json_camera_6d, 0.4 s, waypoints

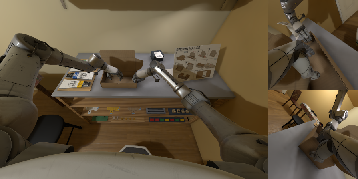R 23 -71 844, -27 39 88, -96 -2 -29, 3, tips 18 43 131, 25 62 135, 7 61 134, -11 60 131. L -165 -92 836, 2 50 86, -100 1 2, 68, tips 12 -9 134, 25 -93 135, 6 -93 135, -12 -93 131. Base. Head 5 53. Camera 1490, 0 -60 -80
{"right": {"position": [0.023, -0.071, 0.844], "rotation": [0.090, 0.922, -0.376, -0.957, -0.024, -0.288], "gripper": 0.003, "thumb": [0.018, 0.043, 0.131], "index": [0.025, 0.062, 0.135], "middle": [0.007, 0.061, 0.134], "ring": [-0.011, 0.060, 0.131]}, "left": {"position": [-0.165, -0.092, 0.836], "rotation": [-0.004, 0.865, -0.502, -1.000, 0.005, 0.017], "gripper": 0.068, "thumb": [0.012, -0.009, 0.134], "index": [0.025, -0.093, 0.135], "middle": [0.006, -0.093, 0.135], "ring": [-0.012, -0.093, 0.131]}, "base": [0.000, 0.000, 0.000], "head": [0.089, 0.921]}

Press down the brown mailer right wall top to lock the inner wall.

{"right": {"position": [0.024, -0.069, 0.846], "rotation": [0.084, 0.920, -0.382, -0.955, -0.035, -0.294], "gripper": 0.000, "thumb": [0.009, 0.066, 0.121], "index": [0.022, 0.042, 0.125], "middle": [0.006, 0.051, 0.128], "ring": [-0.011, 0.054, 0.128]}, "left": {"position": [-0.085, -0.132, 0.816], "rotation": [0.051, 0.857, -0.512, -0.986, 0.126, 0.113], "gripper": 0.060, "thumb": [0.012, -0.013, 0.134], "index": [0.025, -0.089, 0.135], "middle": [0.006, -0.089, 0.135], "ring": [-0.012, -0.090, 0.131]}, "base": [0.000, 0.000, 0.000], "head": [0.091, 0.920]}
